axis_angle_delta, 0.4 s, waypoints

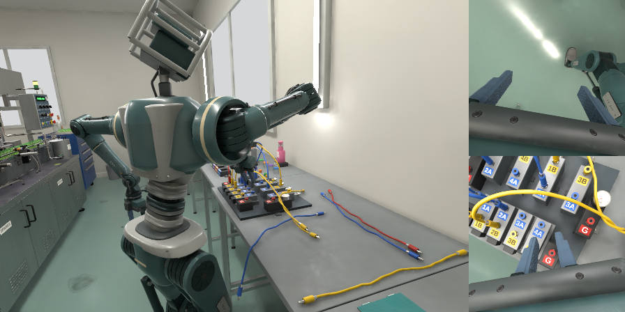R 381 -36 988, 47 3 -88, 6 -100 0, 28. L 89 404 791, 0 -2 -100, 0 -100 2, 110. Base. Camera -450 -654 1332, 75 62 -22, 63 -77 -6

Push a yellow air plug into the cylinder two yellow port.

right position: 0.0 0.0 0.0
left position: 0.0 0.0 0.0
base: -0.1 -0.7 -1.4
